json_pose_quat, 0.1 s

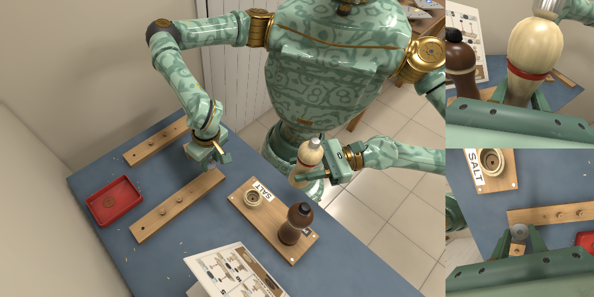R 520 -223 971, -1 -1 -100, 94 -35 -1, 37. L 479 11 1016, 47 -86 -21, -88 -48 -1, 41. Base. Camera 863 -25 1605, -52 -24 -82, -38 92 -2
{"right": {"position": [0.520, -0.223, 0.971], "rotation": [0.000, -0.821, -0.570, 0.006], "gripper": 0.037}, "left": {"position": [0.479, 0.011, 1.016], "rotation": [0.319, 0.668, -0.399, 0.541], "gripper": 0.041}, "base": [0.000, 0.000, 0.000]}

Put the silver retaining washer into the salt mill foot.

{"right": {"position": [0.531, -0.156, 0.968], "rotation": [0.005, -0.870, -0.492, 0.004], "gripper": 0.027}, "left": {"position": [0.479, 0.011, 1.017], "gripper": 0.031}}
